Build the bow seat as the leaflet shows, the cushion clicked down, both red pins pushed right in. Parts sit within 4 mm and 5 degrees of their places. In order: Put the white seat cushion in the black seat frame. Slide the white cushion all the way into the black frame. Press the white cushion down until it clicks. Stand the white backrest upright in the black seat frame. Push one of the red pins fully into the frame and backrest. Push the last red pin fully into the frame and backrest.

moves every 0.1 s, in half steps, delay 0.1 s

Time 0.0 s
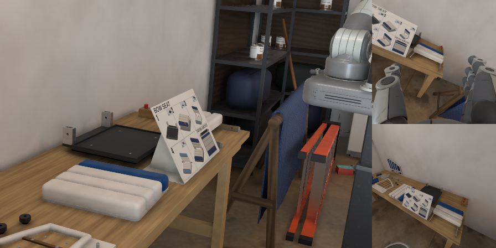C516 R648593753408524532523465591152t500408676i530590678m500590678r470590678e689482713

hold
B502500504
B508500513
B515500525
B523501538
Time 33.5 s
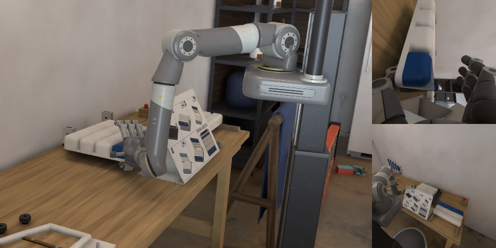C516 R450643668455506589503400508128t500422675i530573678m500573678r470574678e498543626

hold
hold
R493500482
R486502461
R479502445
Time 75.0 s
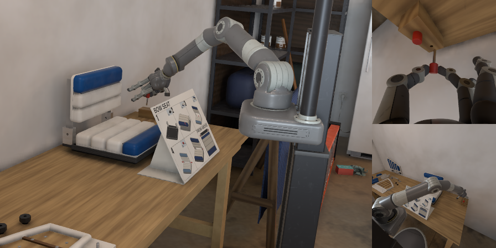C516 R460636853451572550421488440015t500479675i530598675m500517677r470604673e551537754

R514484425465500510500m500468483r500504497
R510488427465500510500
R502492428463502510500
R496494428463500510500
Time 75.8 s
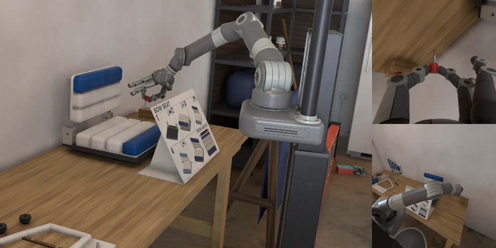C516 R459634821439579510425448459015t500479675i530595676m500517677r470602674e570535759

R475512445465502510500
R469514448465502510500
R465518450465500512500
R461520456465500512500
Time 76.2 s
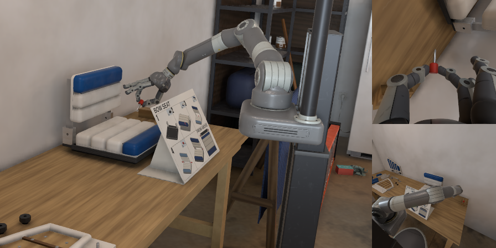C516 R452637809433574491429433476015t500479675i530595676m500517677r470602674e571544762

R458522460465502512500
R454524465465502512500
R450528469465500512500
R447528475465500512500
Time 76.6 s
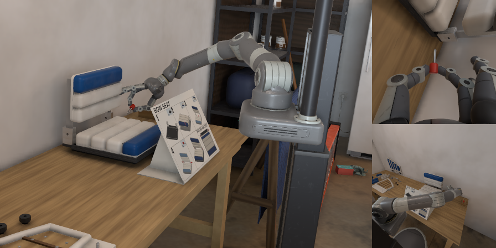C516 R442642801427563473435424496015t500479675i530595676m500517677r470602674e565559764

R445530481465502512500
R445528487469502512500
R454524493474500509500
R466520496480500507500
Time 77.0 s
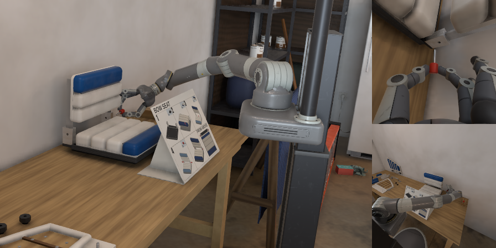C516 R431647797423549459441420515015t500479675i530595676m500517677r470602674e550579760

R482510499488502505500
hold
hold
hold
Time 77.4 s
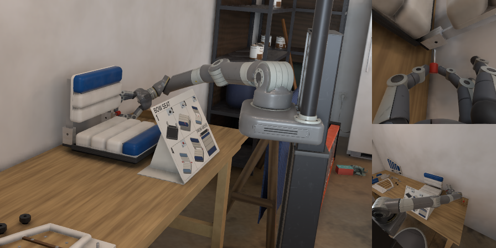C516 R429649797422545457443420520015t500479675i530595676m500517677r470602674e546585758

R491500486500498500500
R485500477
R485502477498498498500
R487500479
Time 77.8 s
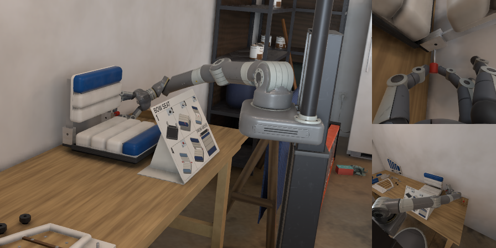C516 R427649795421544457444419520015t500479675i530595676m500517677r470602674e547584759

R487500481500496496500
R487500481
R487500481
R489500483
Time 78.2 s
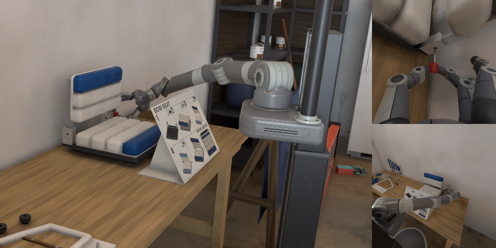C516 R426649792421543457445419520015t500479675i530595676m500517677r470602674e549583759

R491500488
R491500490
hold
hold
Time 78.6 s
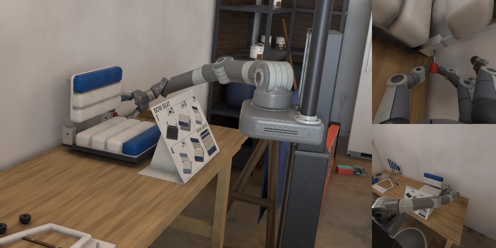C516 R426649791420543457445419520015t500479675i530595676m500517677r470602674e550582760

R491500488
R489500485
hold
hold
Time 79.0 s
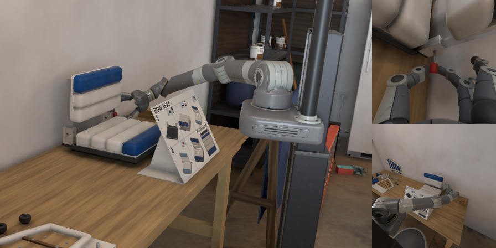C516 R426649790420543458445419520015t500479675i530595676m500517677r470602674e550582760

R494502496
R498500506
R503502516
R505502522
